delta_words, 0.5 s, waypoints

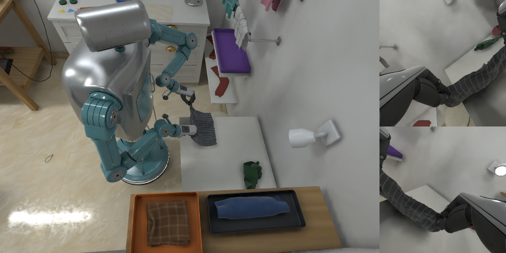R 88 948 508, 28 95 16, 95 -30 6, 0, tips 18 42 124, 19 52 126, 5 40 122. L 77 944 718, 30 95 -12, -95 30 -6, 0, tips 15 -38 125, 22 -48 125, 4 -45 125. Base. Camera 1079, 7 86 51, 100 -8 0

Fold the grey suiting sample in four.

R left 11 down 25 near 1 tipnear 1 tipleft 7t499516493i500484494m500501500 L left 12 down 25 near 1 tipleft 7t503479492i497511496m501505497 B500500500
